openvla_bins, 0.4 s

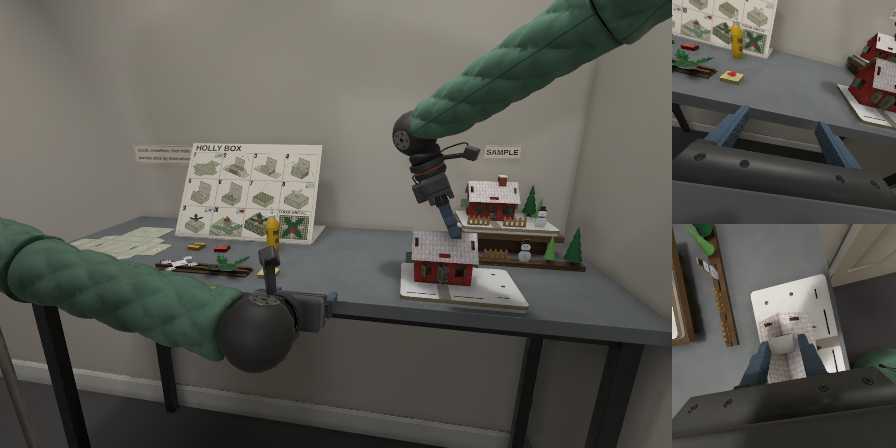R 241 9 736, 41 89 18, -18 27 -94, 39. L -56 127 632, 18 -1 98, 98 5 -18, 92. Base. Camera 334, 0 -96 -28

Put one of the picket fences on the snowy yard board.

128 119 126 128 128 128 89 128 128 128 128 128 128 214 128 128 128
